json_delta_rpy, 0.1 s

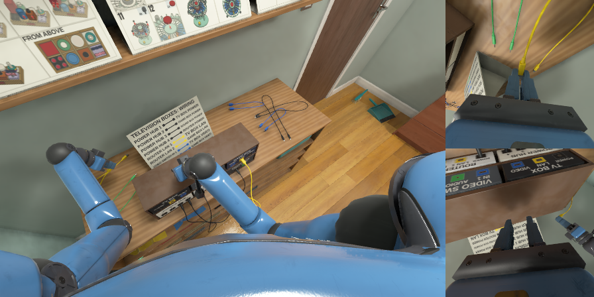R 415 100 240, 40 42 -82, -49 85 19, 29. L 535 418 155, 27 -16 -95, 54 84 1, 10. Base. Camera 98 -11 873, 52 -9 -85, -17 -99 0

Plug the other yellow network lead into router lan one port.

{"right": {"position": {"x": -1.7, "y": 11.2, "z": -2.6}, "rotation": {"roll": 1.1, "pitch": 1.0, "yaw": 1.9}}, "left": {"position": {"x": -12.3, "y": -1.8, "z": 7.7}, "rotation": {"roll": -1.9, "pitch": 0.7, "yaw": 6.2}, "grip": 0.00}}
